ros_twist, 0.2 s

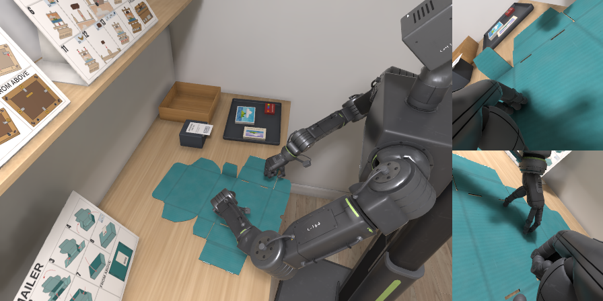R 367 -103 878, 2 4 -100, 82 57 4, 11, tips 13 12 90, 18 35 54, 5 37 62, -8 34 56, -17 32 50. L 485 51 813, 1 -2 -100, -26 96 -2, 81, tips 13 7 103, 18 -89 104, 3 -89 105, -11 -90 102, -24 -88 86. Base. Camera 252 688 1763, 27 -68 -69, -93 -38 1

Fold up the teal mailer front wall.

right_twist: {linear: {x: -0.095, y: 0.057, z: -0.040}, angular: {x: -0.07, y: 0.12, z: -0.68}}
right_gripper: {position: 0.011}
right_thumb: {thumb_x: 0.000, thumb_y: 0.000, thumb_z: 0.000}
right_index: {index_x: 0.000, index_y: 0.000, index_z: 0.000}
right_middle: {middle_x: 0.000, middle_y: 0.000, middle_z: 0.000}
right_ring: {ring_x: 0.000, ring_y: 0.000, ring_z: 0.000}
right_little: {little_x: 0.000, little_y: 0.000, little_z: 0.000}
left_twist: {linear: {x: 0.000, y: 0.000, z: 0.000}, angular: {x: 0.00, y: 0.00, z: 0.00}}
left_gripper: {position: 0.080}
left_thumb: {thumb_x: 0.000, thumb_y: 0.000, thumb_z: 0.000}
left_index: {index_x: 0.000, index_y: 0.000, index_z: 0.000}
left_middle: {middle_x: -0.004, middle_y: -0.006, middle_z: 0.001}
left_ring: {ring_x: 0.000, ring_y: 0.000, ring_z: 0.000}
left_little: {little_x: 0.000, little_y: 0.000, little_z: 0.000}
cmd_vel: {linear: {x: 0.000, y: 0.000}, angular: {z: 0.00}}
